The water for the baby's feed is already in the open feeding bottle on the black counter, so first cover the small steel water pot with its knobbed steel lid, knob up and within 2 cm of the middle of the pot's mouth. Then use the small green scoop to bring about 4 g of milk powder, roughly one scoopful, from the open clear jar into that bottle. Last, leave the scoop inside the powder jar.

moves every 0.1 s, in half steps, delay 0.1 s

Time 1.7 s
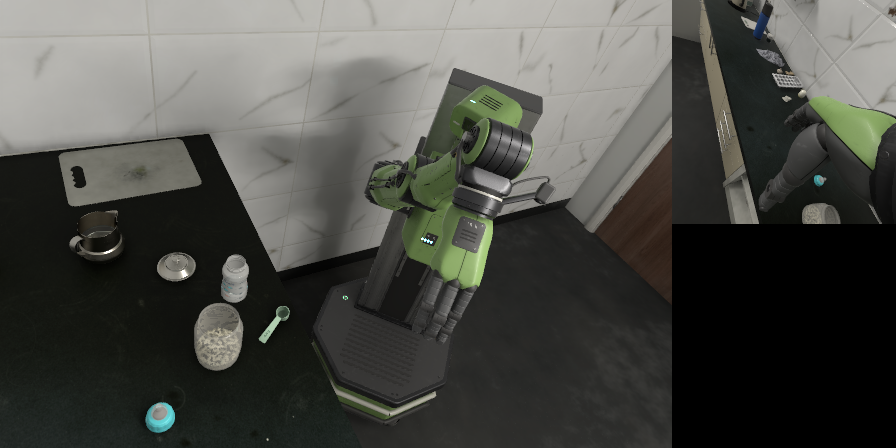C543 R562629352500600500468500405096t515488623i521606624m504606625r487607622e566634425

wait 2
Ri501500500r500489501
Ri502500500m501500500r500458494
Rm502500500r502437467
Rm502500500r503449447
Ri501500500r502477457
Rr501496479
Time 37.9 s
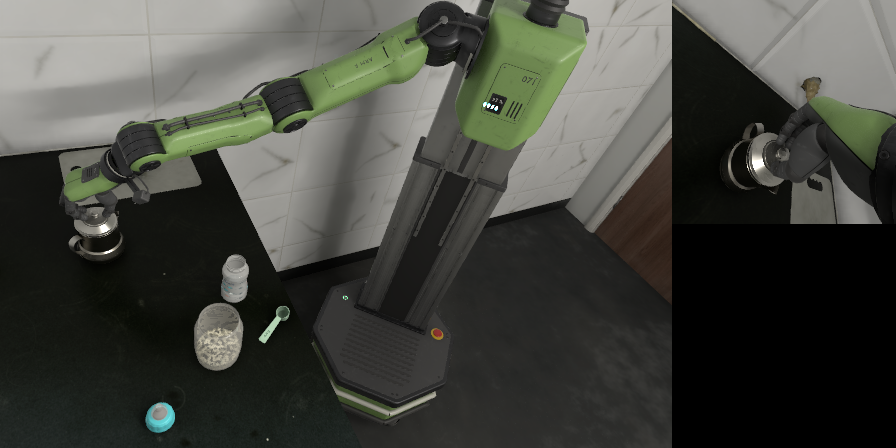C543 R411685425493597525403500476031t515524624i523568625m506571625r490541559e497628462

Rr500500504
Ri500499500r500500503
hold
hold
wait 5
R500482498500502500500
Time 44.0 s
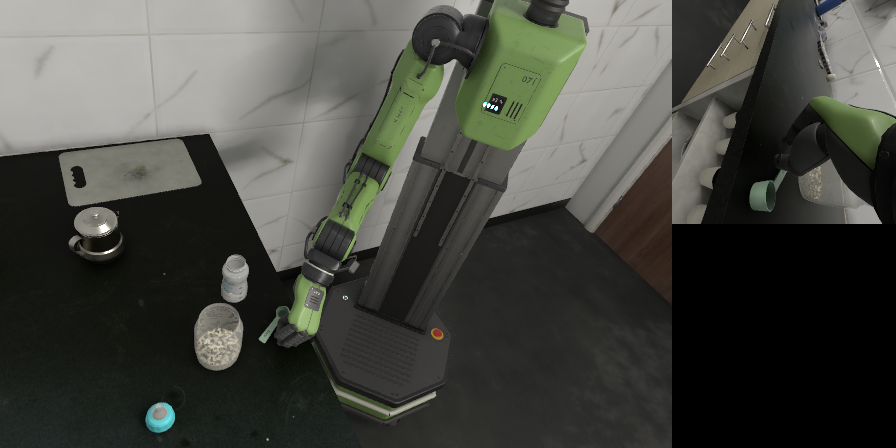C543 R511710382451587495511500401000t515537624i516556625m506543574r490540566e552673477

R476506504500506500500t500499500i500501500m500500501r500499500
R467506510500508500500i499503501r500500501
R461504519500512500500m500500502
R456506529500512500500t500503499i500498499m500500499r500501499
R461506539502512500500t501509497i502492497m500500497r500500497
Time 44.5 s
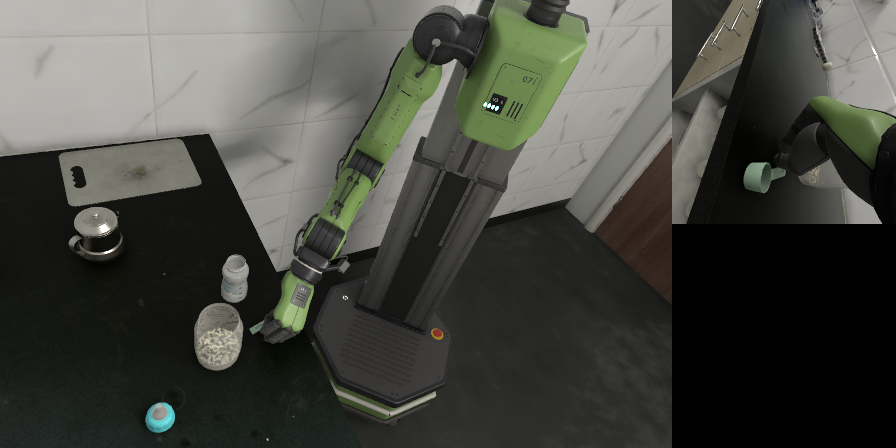C543 R503710384450587497504499400000t515537624i516556625m506543574r490540566e547672478

R469506548502512500500t501511496i502489496m500500497r500500497
R480504553502510500500m500500497r500500497
R491498549502508500500t501506498m500500497r500500497
R494480528502506500500m500500497r500500497
R496462504500506500500m500500497r500500497
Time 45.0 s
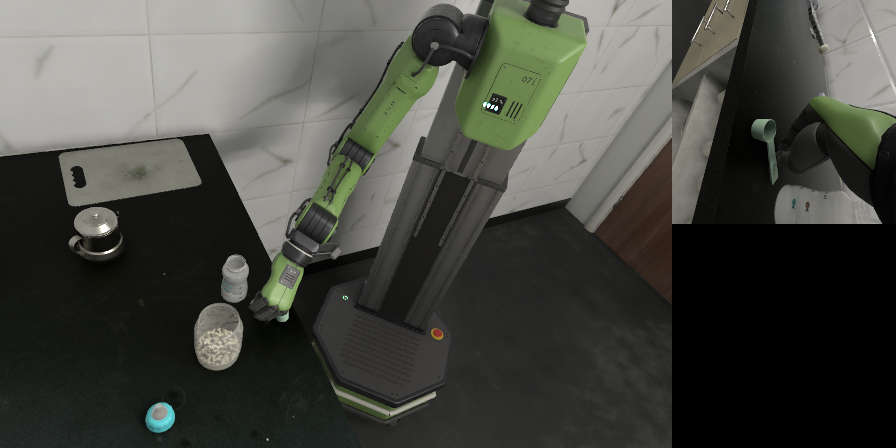C543 R498710396450587502495500400000t516542622i517552624m506543570r490540561e542671488

R500460496494508498500t499497501i499503501m500500505r500500505
R504470500486510495500t500501500i500499500m500500504r500500505
R509484509477512490500t499496502i499504502m500500502r500500506
R513494513469514486500t500497501m500500502
R513500513465514482500t500497501r500500501
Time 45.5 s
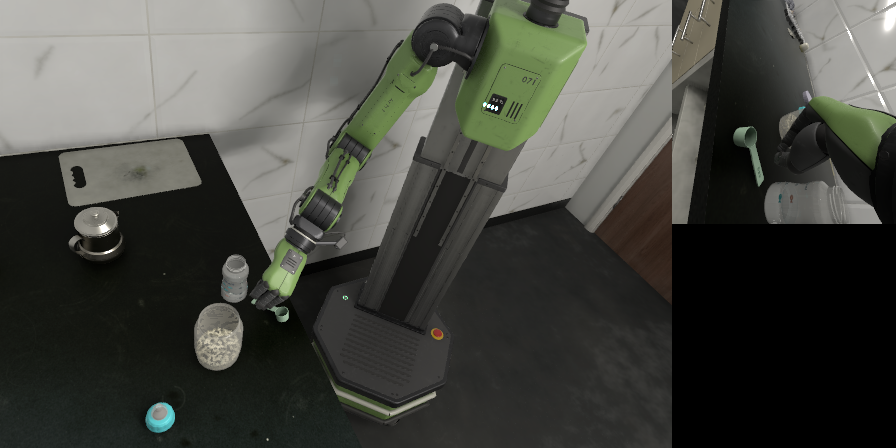C543 R499702397455589495486487402000t515539624i516555625m506543572r490540566e540670492

R515498513463514479500i500501500
R515498513463512477500
R515498513466510476500
R515498515468508474500
R515498515468506472500
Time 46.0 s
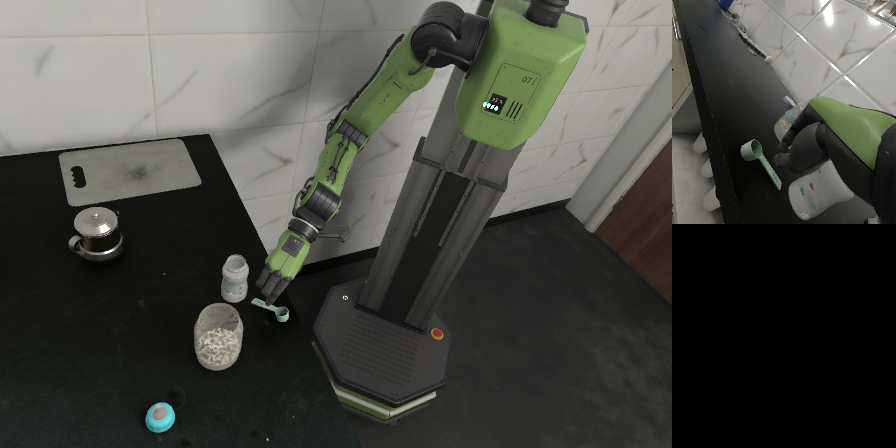C543 R504702399472591469469461413000t515537624i516557626m506543574r490540566e538668507

R515500513470506472500
R513502511472504472500
R511502509478502476500
R508502507485502483500
R504500502
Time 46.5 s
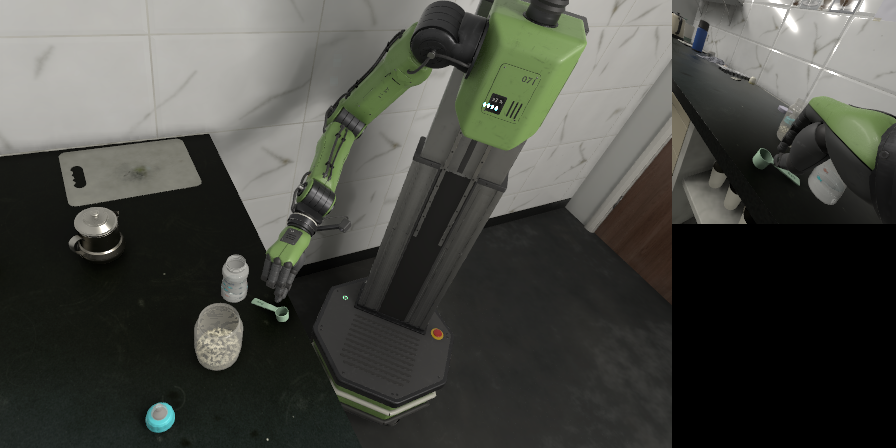C543 R508701402492585448455450426000t515537624i516557626m506543574r490540566e537664516

R502500502498500498500
hold
R500500500
Rt500496500i499504500
R498504498t500492500i499508500
R494510496502500502500
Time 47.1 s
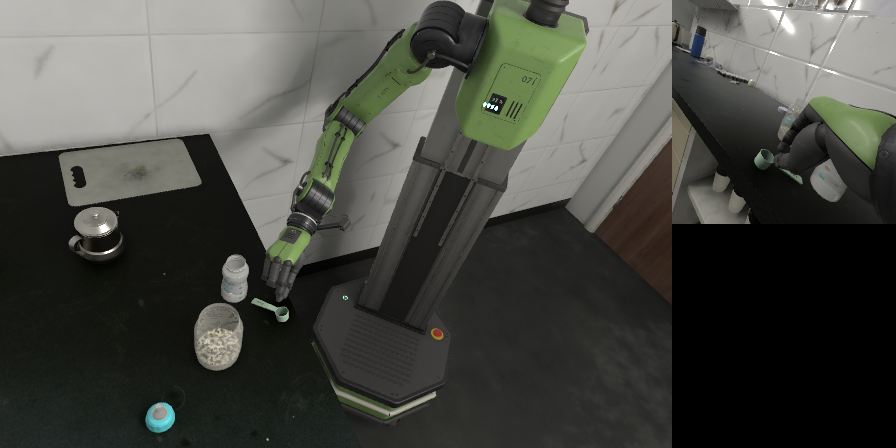C543 R508701402494584446454450427000t515536624i516557626m506543574r490540566e537664517

R494512496
R494512496502500502500
R494510496504500504500
R494510496504500504500
R494512496
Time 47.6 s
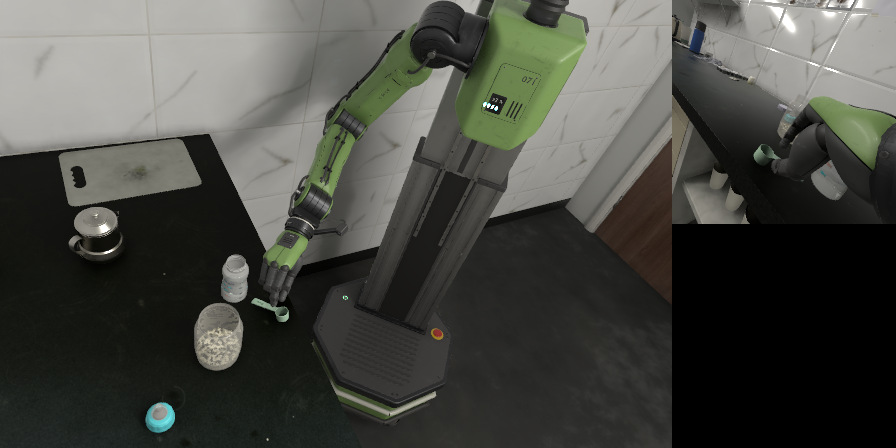C543 R507704401492585448455450426009t515529624i515564626m506543574r490540566e538665515

R496512494
R496512494500502500500
R496512494
R496510494
R496510496
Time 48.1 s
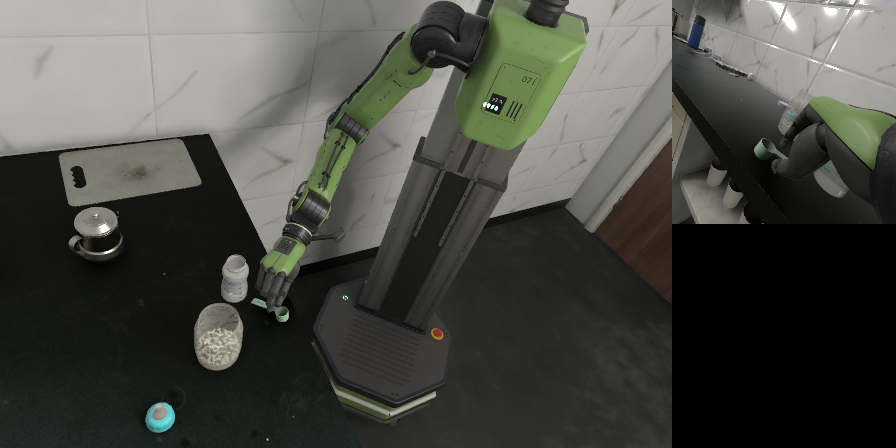C543 R506708400490585448455450426009t515529624i515564626m506543574r490540566e539666513

R498508498
hold
R498506498502500500500t500497501
hold
Rt499496501
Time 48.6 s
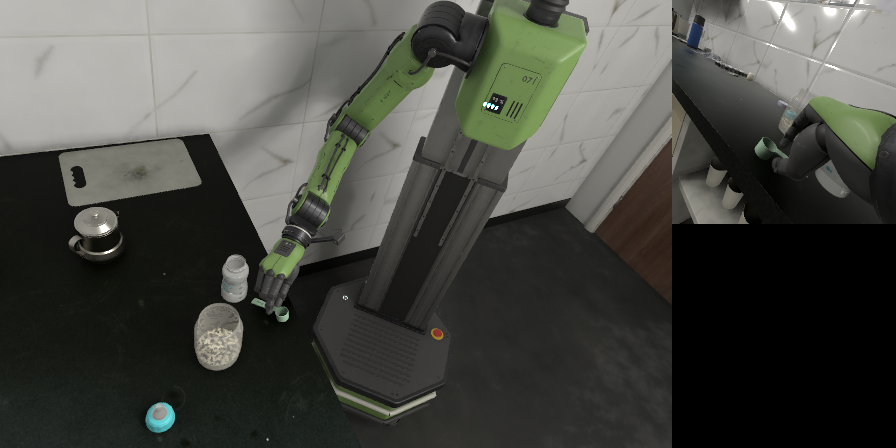C543 R505708399490585448455450426007t515531624i515564626m506543574r490540566e539667512

Rt499501501i500495500
Rt499502501
Rt500503501i501494500
Rt500504500i501494500
Rt499504500i500497500
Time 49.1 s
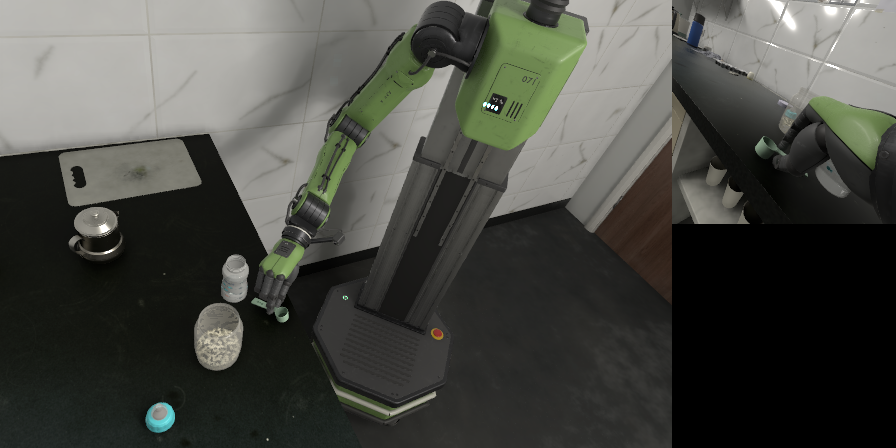C543 R505709399490585449455450426001t516535624i516559626m506543574r490540566e539667511

R500502500t500502499i501495498
Rt500507497i502490496m500500498r500500498
Rt501512495i503485494m500500497r500500497
Rt501512496i502488496m500500497r500500497
Rm500500497r500500497
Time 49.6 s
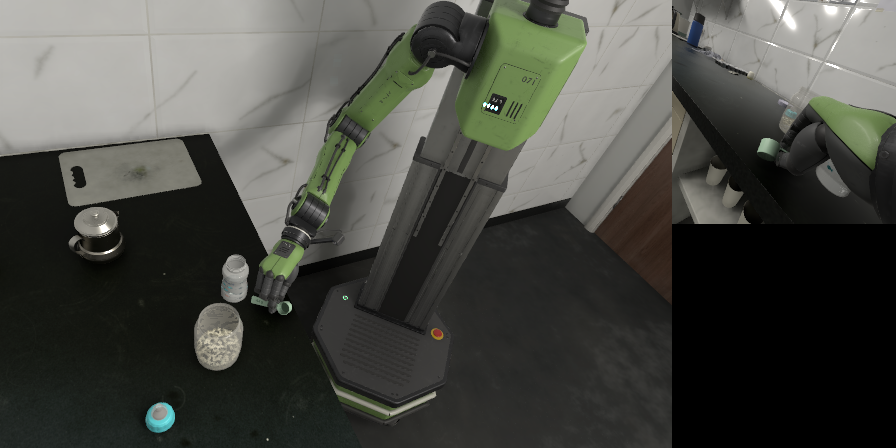C543 R505709399490585449455450426000t516540623i517553624m506543572r490540564e539667511

Rm500500497r500500497
Rm500500497r500500497
Ri501489496m500500497r500500497
Rm500500497r500501497
R503498492505506492500
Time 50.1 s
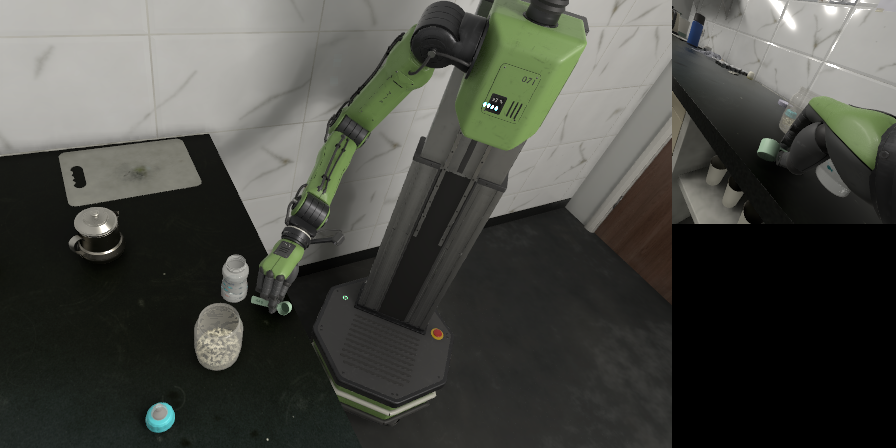C543 R505709399490585449455450426000t515540623i517552625m507543567r490540559e539667511

R507496484507514484500t502511496m500500497r500501498
R510494477508520476500
R510494475508522472500
R508496476504524470500m500501498r500501499
R508498478500524468500
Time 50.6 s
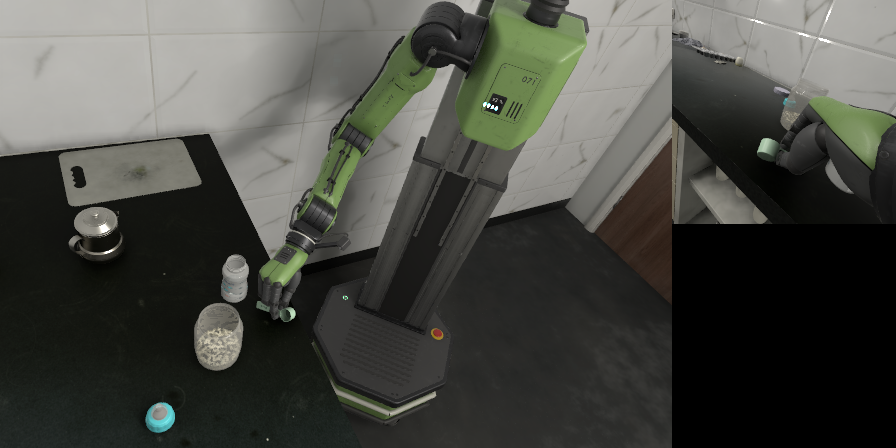C543 R508708394499589455435465432000t515540623i517552625m507544564r490542557e542669505

R508498478496524468500
R510500479492524467500
R509504481488524469500
R509504481486522469500
R507506480482520471500t500507498i501494497r500501500
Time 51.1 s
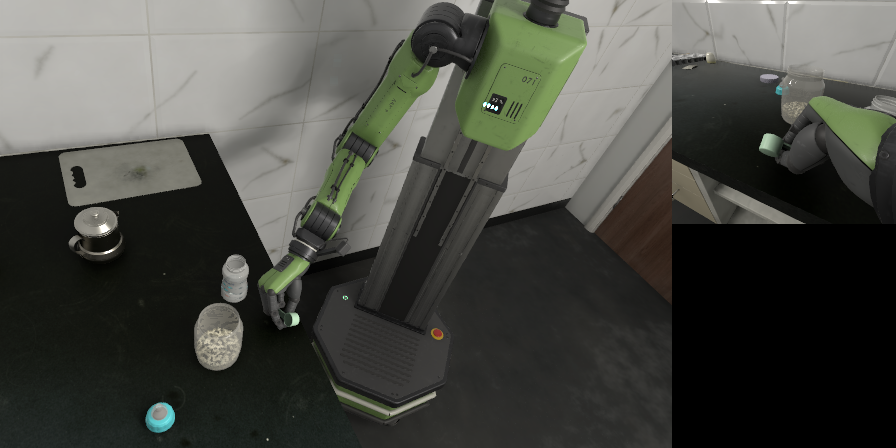C543 R510708388515583447414484451000t516542622i517550624m507545563r490543556e545671498

R507508480480518473500t501508497i502492496
R509508483478516474500t500498502i500501502m500499511r500497510
R509508485476514476500t500500502r500497510
R507508486479510483500i499499500
R507506490485506489500t501503499i500495498
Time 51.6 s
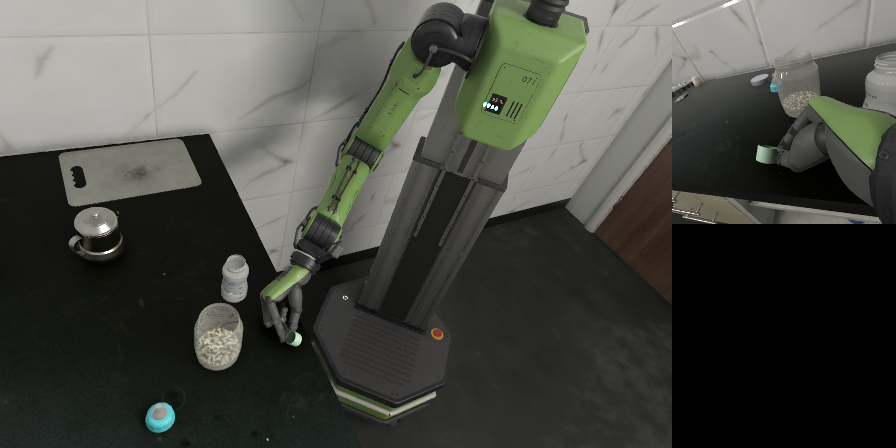C543 R513710383524566429406498467000t514539625i517553626m507543572r490540564e548672495

R504504494490502493500t502510496i501491497m500500499r500501500
Rt504517493i502487495m500500497r500500497
R500504498t504519493r500500497
R500504498500500500500t504518494i502488495m500500497r500500497
Rt503512496i502490496
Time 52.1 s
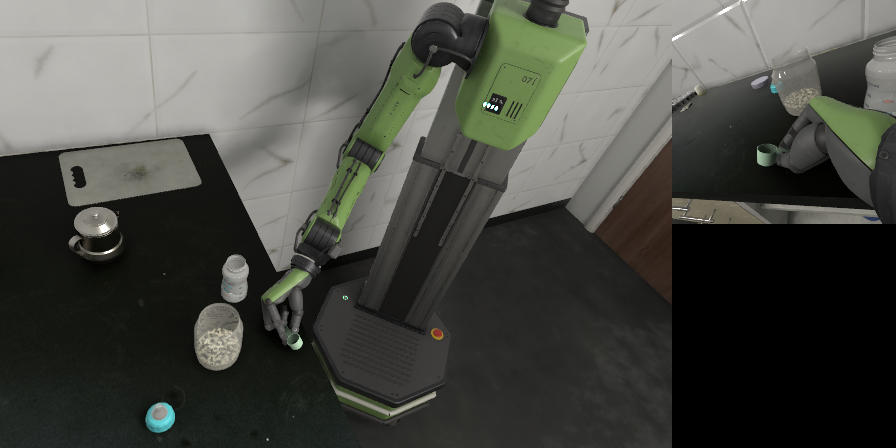C543 R514710381525561425405500468000t513540624i517550625m507544571r490541561e549673495

Rt501504499i501496499m500500501r500500501
Rt500498500i500501500r500500502
Rt500497500i499501500
R500502502t500497500i499503500
R495502514t500497500i499506501
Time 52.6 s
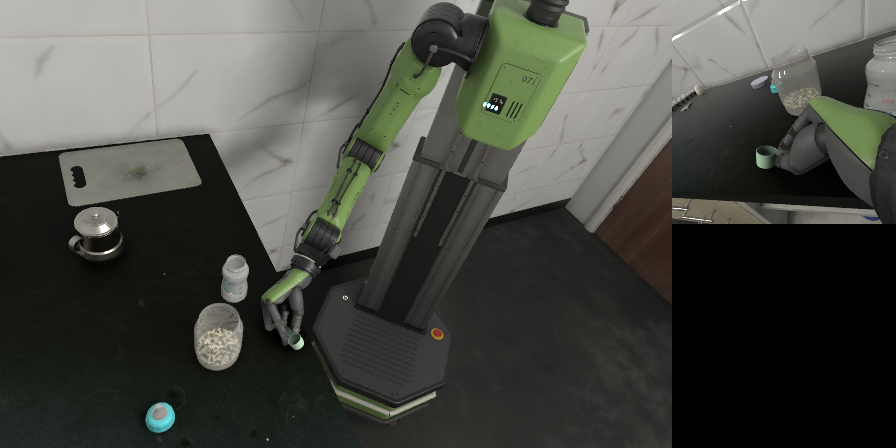C543 R514710381525561425405500468000t513537624i517550625m507544571r490541562e549673495

R492504528t501492500i497517501m500500501r500500502
R489504537t501491500i497520500m500500502r500500503
R487504539t501491499i499513499m500500502r500499503
R488504533500500500500t500494500i500502499
R490504527t499500500i500497500m500500501
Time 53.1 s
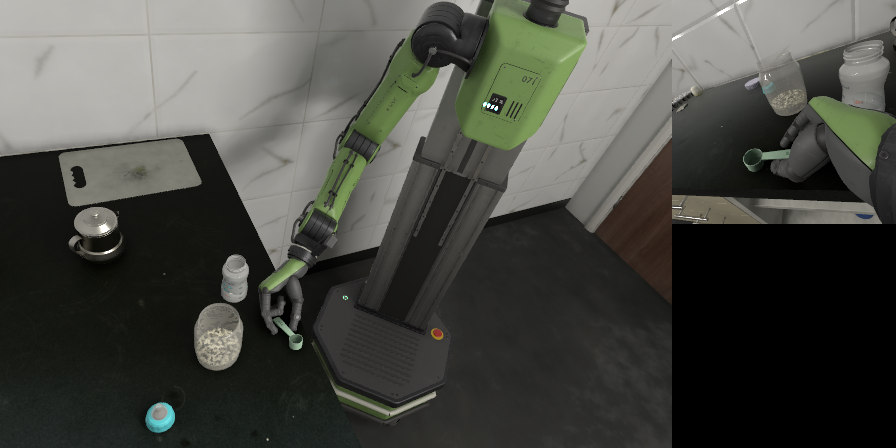C543 R511710389524561424405500469013t516527624i515567625m507544573r490540565e546671502

R495502516t500508499i501495499
Rt500514497i501491497m500500497r500501498
Rt500516496i502488496r500500497
Ri501491497m500500497r500500497
Rt500507498i501494498m500500498
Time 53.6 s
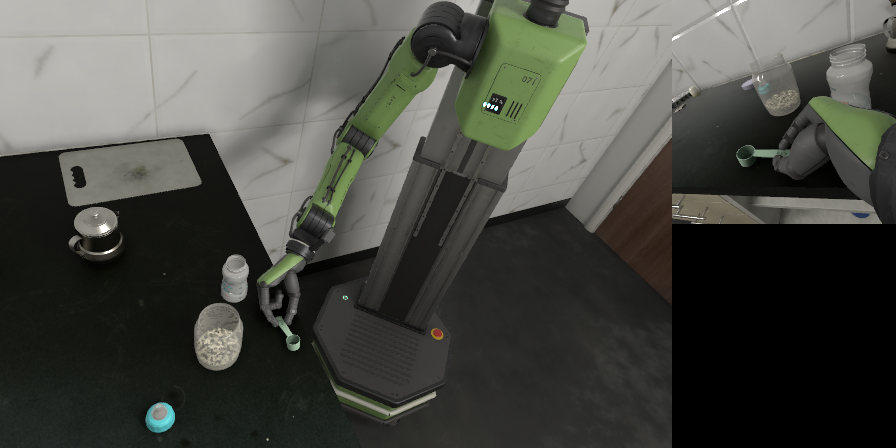C543 R510711392524561424405500469001t516535623i516559624m507544571r490540563e545670505

R500502500t500501500i500499500m500500501r500500501
Rt500499500i500501500
Rt500499500
hold
hold
R500486498500498502500
